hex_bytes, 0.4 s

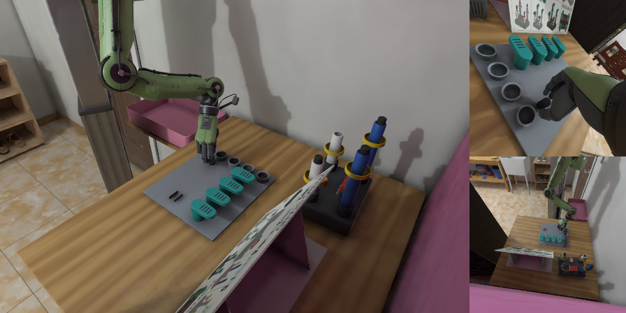R -77 614 803, 2 100 9, -19 9 -98, 33, tips 15 23 124, 24 71 126, 6 71 126, -10 40 66. Base. Camera 662, 0 61 79, 100 0 0

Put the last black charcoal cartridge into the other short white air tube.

7FF801807800800800C2C7FF83F8008007B28008007B2801800800800800800800
